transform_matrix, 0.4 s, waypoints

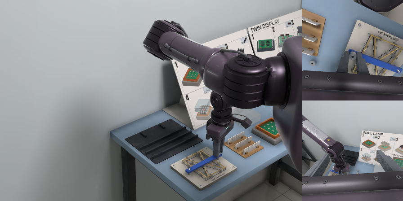R 429 -11 463, 49 79 -37, 85 -53 -2, 110. L 432 192 42, 0 1 -100, -79 61 0, 16. Base. Camera -803 468 991, 86 -3 -51, -4 -100 0
right matrix: 0.209 0.847 0.488 0.429 0.304 -0.531 0.791 -0.011 0.930 -0.016 -0.368 0.463; gripper: 0.110
left matrix: -0.607 -0.795 0.001 0.432 -0.795 0.607 0.007 0.192 -0.006 0.004 -1.000 0.042; gripper: 0.016
base: 0.000 0.000 0.000

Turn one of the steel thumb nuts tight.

left matrix: -0.635 -0.772 -0.001 0.432 -0.772 0.635 0.007 0.192 -0.005 0.005 -1.000 0.043; gripper: 0.031
